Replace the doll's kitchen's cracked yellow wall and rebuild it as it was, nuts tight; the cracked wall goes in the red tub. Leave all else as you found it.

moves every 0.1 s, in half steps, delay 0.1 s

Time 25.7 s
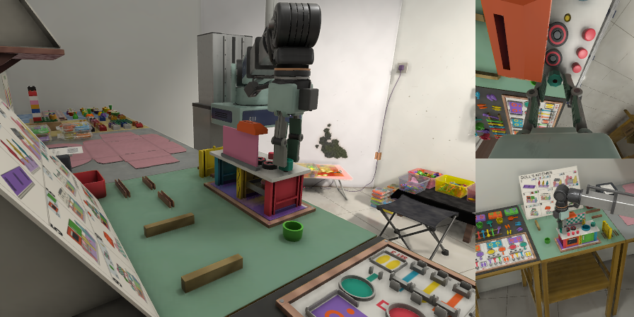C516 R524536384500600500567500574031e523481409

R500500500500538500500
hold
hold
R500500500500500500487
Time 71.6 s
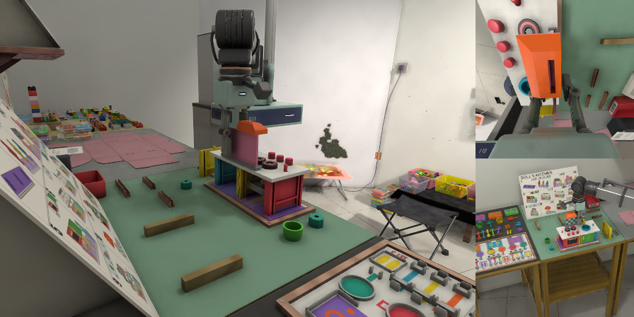C516 R499536401500600500418500443026e501481425

R500518500
R500510500
hold
R500500500500500500474
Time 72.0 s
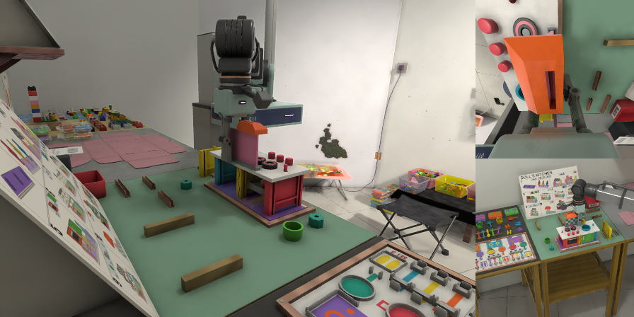C516 R499539401500600500418500443026e501485426

R500500500
hold
hold
hold
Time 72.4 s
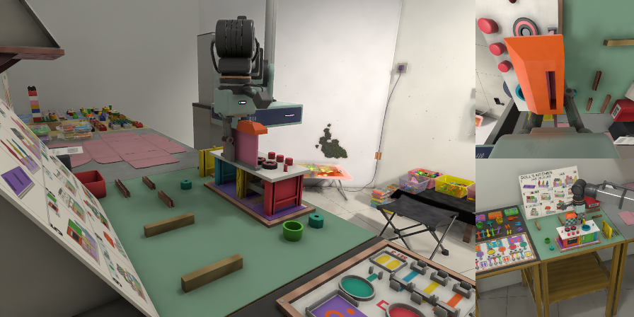C516 R499539401500600500418500443010e501485426

hold
R500488500
R500476500
R500464500
R500460498
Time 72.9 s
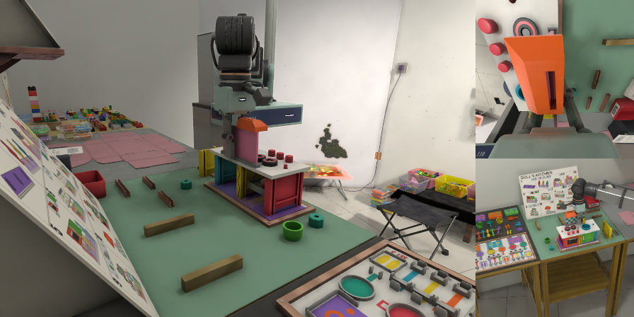C516 R499537401500600500418500443010e501483426

R491454484
R480454465
R465468436
R452486410
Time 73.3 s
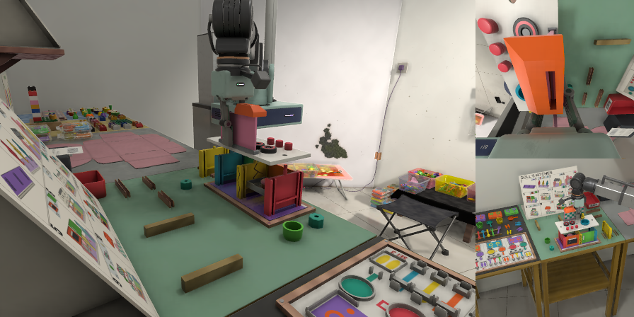C516 R497530398500600500418500443010e500477423

R443498393
R439504387
R441506387
R441506387
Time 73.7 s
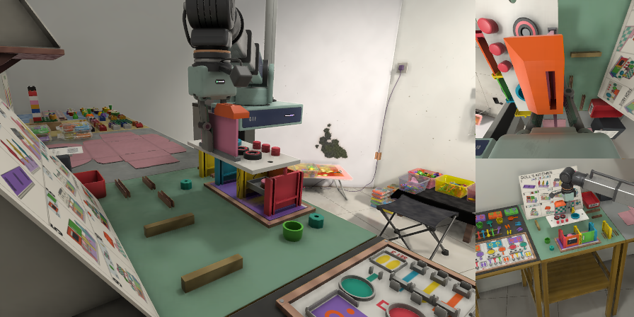C516 R488529380500600500418500443010e492476407

R439506387
R441508387
R443518393
R445530400
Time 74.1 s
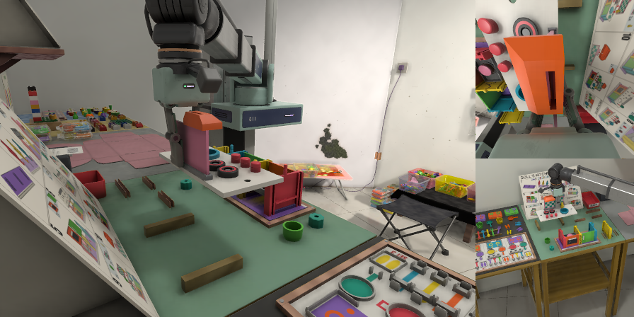C516 R479530363500600500418500443010e483476388

R456550420
R469570443
R485586469
R493590486
